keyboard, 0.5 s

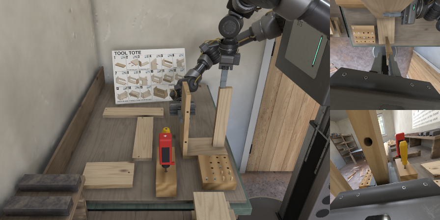R 85 566 881, 5 0 -100, -100 0 -5, 18. L 219 398 878, 0 100 1, 22 -1 98, 20. Base. Camera 741, 0 51 86, 100 -1 0

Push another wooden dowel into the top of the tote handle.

R> x18 L> a1 r3
